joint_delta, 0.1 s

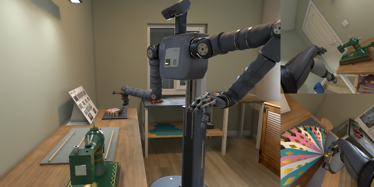R joints -9 5 67 97 -18 -74 54, 121 -654 51, 1 0 -100, -45 -89 -1, 8, tips 18 31 106, 19 62 107, 7 45 63, -10 43 56, -22 42 51. L joints -14 98 -65 132 -77 -77 145, 337 380 252, 72 0 -70, -70 0 -72, 96, tips 15 12 123, 21 -106 124, 4 -106 125, -13 -107 122, -28 -104 102. Torso joints 810. Base. Camera 900 829 459, -54 -83 -16, -83 55 -1

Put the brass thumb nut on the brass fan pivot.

R618532526418333376695492t501506497i501491496m500500500r500500499l500500500 L500499500500500501499500 B500500500
